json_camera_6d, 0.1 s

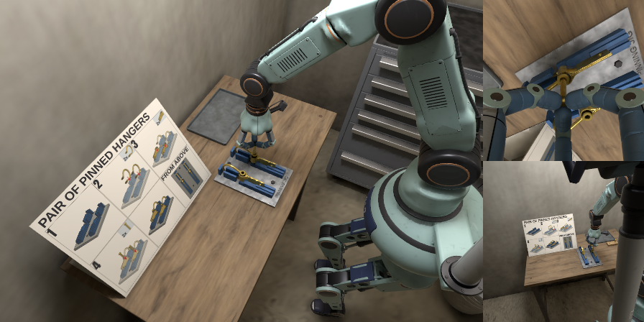R 40 -49 981, -1 60 80, 5 80 -60, 6, tips 0 -11 132, 10 5 132, -9 5 132. Base. Camera 861, 1 -60 -80
{"arm": {"position": [0.040, -0.049, 0.981], "rotation": [0.999, -0.035, 0.034, 0.048, 0.800, -0.598], "gripper": 0.006, "thumb": [0.000, -0.011, 0.132], "index": [0.010, 0.005, 0.132], "middle": [-0.009, 0.005, 0.132]}, "base": [0.000, 0.000, 0.000]}

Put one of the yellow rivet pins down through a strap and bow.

{"arm": {"position": [0.040, -0.047, 0.984], "rotation": [0.999, -0.035, 0.034, 0.048, 0.800, -0.598], "gripper": 0.000, "thumb": [0.000, -0.009, 0.130], "index": [0.007, 0.003, 0.130], "middle": [-0.007, 0.004, 0.130]}, "base": [0.000, 0.000, 0.000]}
